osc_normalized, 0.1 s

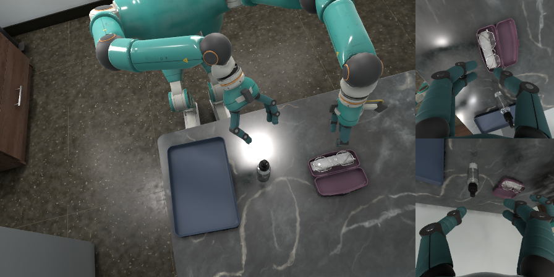R 661 155 216, 50 29 -82, -46 89 3, 66, tips 0 -42 145, 12 41 146, -12 41 146. L 700 368 133, 17 -2 -99, 93 -34 17, 29, tips 0 24 146, 12 -21 147, -12 -21 147. Camera 980 51 893, -43 -4 -90, 21 97 -15

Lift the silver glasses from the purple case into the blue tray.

[0.051, 0.056, -0.044, 0.002, -0.049, 0.034, -0.05, 0.000, 0.000, 0.000, 0.000, 0.000, 0.000, 0.000, 0.000, 0.000, 0.048, 0.014, -0.047, -0.016, 0.005, 0.103, 0.53, 0.000, 0.000, 0.000, 0.000, 0.000, 0.000, 0.000, 0.000, 0.000]
